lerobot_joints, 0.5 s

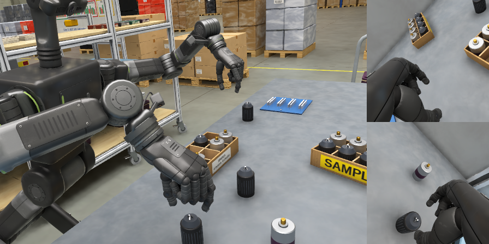R joints 106 63 -89 111 -112 75 -125, 527 -285 106, 0 0 -100, 100 -7 0, 32, tips 15 14 124, 15 79 125, 6 44 74, -10 40 66, -21 39 59. L joints 80 63 -44 105 85 -85 7, 501 297 162, 0 0 -100, -86 50 0, 33, tips 15 -14 124, 15 -79 125, 7 -43 74, -10 -40 66, -21 -39 60. Torso joints 216. Base. Camera 696 -742 456, -32 88 -36, 95 31 -9
{"right_j1.pos": 106.3, "right_j2.pos": 62.9, "right_j3.pos": -88.6, "right_j4.pos": 111.3, "right_j5.pos": -112.1, "right_j6.pos": 75.2, "right_j7.pos": -125.0, "right_grip.pos": 33, "right_thumb_x.pos": 14.8, "right_thumb_y.pos": 14.3, "right_thumb_z.pos": 124.5, "right_index_x.pos": 15.0, "right_index_y.pos": 78.8, "right_index_z.pos": 125.2, "right_middle_x.pos": 6.4, "right_middle_y.pos": 43.8, "right_middle_z.pos": 74.0, "right_ring_x.pos": -9.7, "right_ring_y.pos": 40.0, "right_ring_z.pos": 66.0, "right_little_x.pos": -21.3, "right_little_y.pos": 39.2, "right_little_z.pos": 59.4, "left_j1.pos": 80.1, "left_j2.pos": 62.8, "left_j3.pos": -44.2, "left_j4.pos": 104.5, "left_j5.pos": 85.1, "left_j6.pos": -84.9, "left_j7.pos": 7.2, "left_grip.pos": 34, "left_thumb_x.pos": 15.0, "left_thumb_y.pos": -13.8, "left_thumb_z.pos": 124.4, "left_index_x.pos": 15.1, "left_index_y.pos": -79.2, "left_index_z.pos": 125.0, "left_middle_x.pos": 6.6, "left_middle_y.pos": -43.4, "left_middle_z.pos": 74.0, "left_ring_x.pos": -9.6, "left_ring_y.pos": -40.2, "left_ring_z.pos": 65.7, "left_little_x.pos": -21.5, "left_little_y.pos": -38.8, "left_little_z.pos": 59.6, "t1.pos": 216.3, "forward.pos": 0.0, "left.pos": 0.0, "turn_left.pos": 0.0}

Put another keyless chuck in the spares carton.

{"right_j1.pos": 103.8, "right_j2.pos": 63.1, "right_j3.pos": -89.6, "right_j4.pos": 112.0, "right_j5.pos": -114.7, "right_j6.pos": 73.2, "right_j7.pos": -123.4, "right_grip.pos": 34, "right_thumb_x.pos": 14.9, "right_thumb_y.pos": 13.9, "right_thumb_z.pos": 124.5, "right_index_x.pos": 15.1, "right_index_y.pos": 79.1, "right_index_z.pos": 125.2, "right_middle_x.pos": 6.4, "right_middle_y.pos": 43.7, "right_middle_z.pos": 73.6, "right_ring_x.pos": -9.7, "right_ring_y.pos": 40.0, "right_ring_z.pos": 66.2, "right_little_x.pos": -20.8, "right_little_y.pos": 39.4, "right_little_z.pos": 58.6, "left_j1.pos": 80.1, "left_j2.pos": 62.9, "left_j3.pos": -44.1, "left_j4.pos": 104.6, "left_j5.pos": 85.1, "left_j6.pos": -84.9, "left_j7.pos": 7.3, "left_grip.pos": 34, "left_thumb_x.pos": 15.3, "left_thumb_y.pos": -13.5, "left_thumb_z.pos": 124.4, "left_index_x.pos": 15.1, "left_index_y.pos": -78.8, "left_index_z.pos": 125.0, "left_middle_x.pos": 6.7, "left_middle_y.pos": -43.4, "left_middle_z.pos": 74.2, "left_ring_x.pos": -9.6, "left_ring_y.pos": -40.2, "left_ring_z.pos": 65.5, "left_little_x.pos": -21.3, "left_little_y.pos": -38.7, "left_little_z.pos": 59.7, "t1.pos": 216.3, "forward.pos": 0.0, "left.pos": 0.2, "turn_left.pos": 0.0}
